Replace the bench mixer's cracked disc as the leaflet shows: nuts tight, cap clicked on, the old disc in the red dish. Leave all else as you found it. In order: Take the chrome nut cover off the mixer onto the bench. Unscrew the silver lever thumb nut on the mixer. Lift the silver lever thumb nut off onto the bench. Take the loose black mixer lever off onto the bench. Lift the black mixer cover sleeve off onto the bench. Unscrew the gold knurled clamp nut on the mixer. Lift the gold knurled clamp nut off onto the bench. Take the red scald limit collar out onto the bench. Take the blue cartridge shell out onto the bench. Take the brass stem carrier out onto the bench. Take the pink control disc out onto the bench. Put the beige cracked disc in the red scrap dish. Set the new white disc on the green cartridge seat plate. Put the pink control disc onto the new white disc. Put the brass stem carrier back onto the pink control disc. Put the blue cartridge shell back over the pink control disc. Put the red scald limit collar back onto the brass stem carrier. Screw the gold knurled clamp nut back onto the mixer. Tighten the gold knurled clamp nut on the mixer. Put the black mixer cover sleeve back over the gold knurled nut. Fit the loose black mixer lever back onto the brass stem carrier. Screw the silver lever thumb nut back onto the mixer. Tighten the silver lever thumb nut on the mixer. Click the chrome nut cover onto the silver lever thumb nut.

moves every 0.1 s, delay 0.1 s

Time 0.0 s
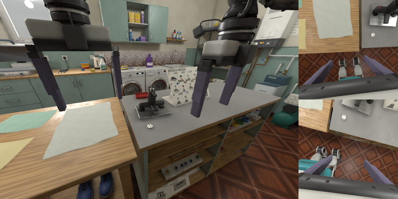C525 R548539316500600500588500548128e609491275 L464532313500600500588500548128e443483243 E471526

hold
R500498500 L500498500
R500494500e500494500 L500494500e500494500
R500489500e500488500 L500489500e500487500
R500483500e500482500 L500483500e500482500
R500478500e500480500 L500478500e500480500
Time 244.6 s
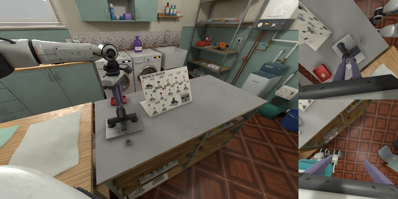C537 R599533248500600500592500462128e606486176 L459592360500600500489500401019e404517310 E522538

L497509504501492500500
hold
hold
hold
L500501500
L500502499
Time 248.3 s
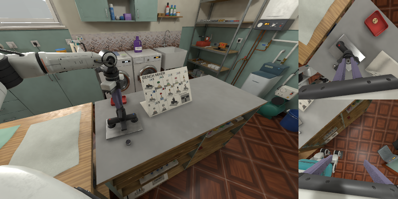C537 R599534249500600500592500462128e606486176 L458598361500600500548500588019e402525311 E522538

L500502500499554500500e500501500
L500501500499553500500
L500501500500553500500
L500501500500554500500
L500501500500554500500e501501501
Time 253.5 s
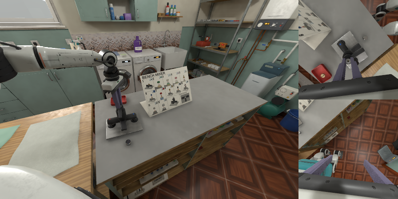C537 R599533248500600500592500462128e605486176 L458597361500600500462500408019e403520311 E522538

L500500500500555500500
L500500500500552500500
L500500500500539500500
L500500500500525500500
L500500500500519500500
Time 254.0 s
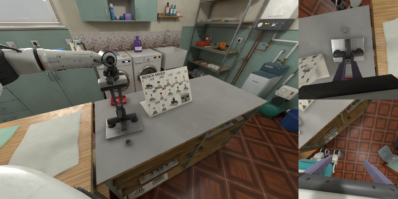C537 R599533249500600500592500462128e605486176 L458598361500600500404500471019e402521311 E522538

L500500500500518500500
L500500500500518500500
L500500500500520500500e501497500
L500500500500533500500
L500500500500547500500
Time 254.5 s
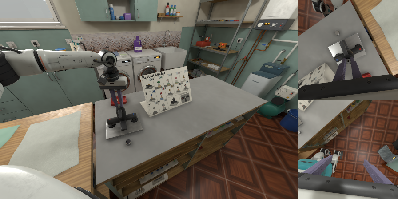C537 R599533249500600500592500462128e605486176 L458598361500600500400500509019e402522311 E522538

L499500500500553500500
L499500500500554500500
L500500500500555501500e501501501
L500500500500555501500
L500500500500555500500
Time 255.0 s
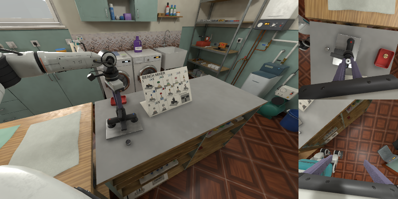C537 R599534249500600500592500462128e606486176 L458598361500600500456500590019e402524311 E522538

L500500501500554500500
L500500501500554500500e501501501
L500500501500552500500
L500500501500539500500
L500500501500525500500
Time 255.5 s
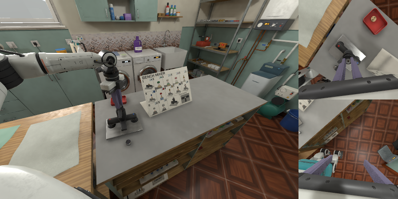C537 R599534249500600500592500462128e606486176 L458598361500600499550500586019e402525312 E522538

L500500501501519500500
L500500500501518500500
L500500501501518500500
L500500501500521500500e501497500
L500500501500534500500
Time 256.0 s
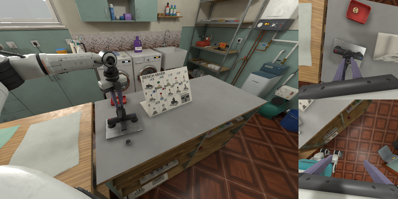C537 R599534249500600500592500462128e606486176 L458598361500600499579500561019e402525312 E522538

L500500501501547500500
L500500501501553500500
L500500501500552500500
L500500501500539500500e499500499
L500500500501525500500
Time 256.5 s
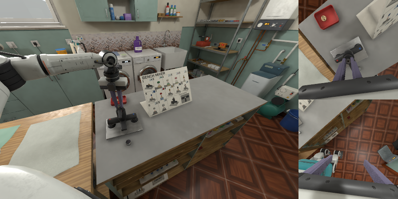C537 R599534249500600500592500462128e606486176 L458598361500600499598500479019e402527312 E522538

L500500500501519500500
L500500501500518500500
L500500501500518500500
L500500501501517500512
L500500500501510500500
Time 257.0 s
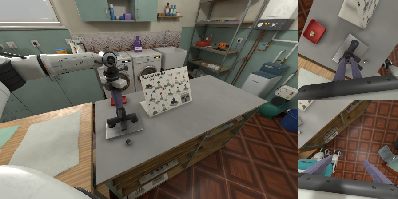C537 R599533249500600500592500462128e605486176 L458598361500600500584500445019e402527312 E522538

hold
L500500501500500500500
hold
hold
hold
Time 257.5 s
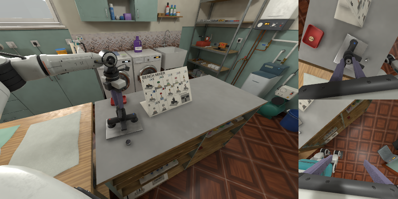C537 R599533249500600500592500462128e605486176 L458598361500600500580500440031e402527312 E522538

hold
L500500499500477500500e500496499
L500500499500454500500
L500500500500446500500
L500500500500446500500
L500500500500446500500e500495499
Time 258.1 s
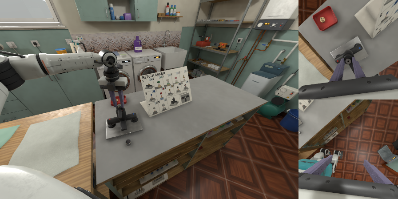C537 R599533248500600500592500462128e605486176 L458598361500600500599500512031e402526312 E522538

L500500500500445500500
L500500500500445500500
L500500500500446500500
L500500500500446500500
L501500500500445500500e500496499
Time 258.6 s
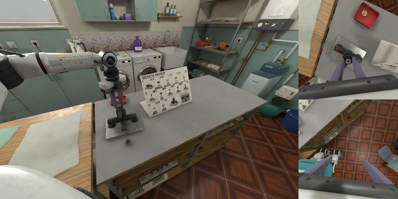C537 R599533249500600500592500462128e605486176 L458598361500600500540500592031e402525311 E522538

L501500500500445500500
L500500500500446500500
L499501500500446500500
L500500500500445500500e500496499
L500500500500445501500
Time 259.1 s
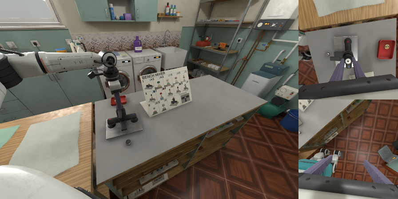C537 R599534248500600500592500462128e606486176 L458598361501600499441501581031e402524311 E522538

L501499500501446501500
L500500499500446500500
L499500500500445500500e500494498
L500500500500445500500
L501500500501446500500
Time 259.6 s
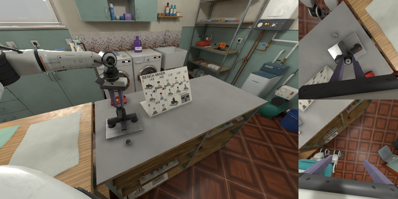C537 R599533248500600500592500462128e605486176 L458598361500600500401500490031e403521311 E522538

L500500500500446500500
L499500500500445500500
L500500500500445500500e502494500
L500500500500446500500
L500500500500446500500
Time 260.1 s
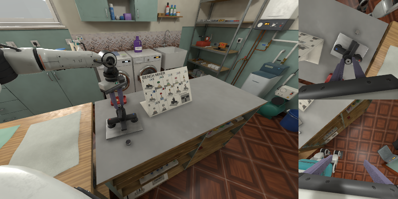C537 R599534249500600500592500462128e606486176 L458598361500600500458500409031e403520311 E522538

L500500500500449500500
L500500500500469500500
L500500500500489500500
hold
L500500500500500501469
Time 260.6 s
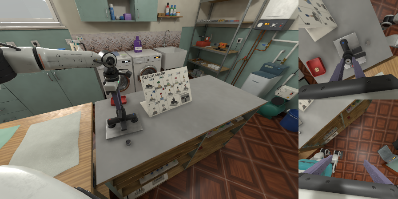C537 R599534249500600500592500462128e606486176 L458598361500600501507501400031e403519311 E522538

hold
hold
hold
hold
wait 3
L500500500499523500500e501499500
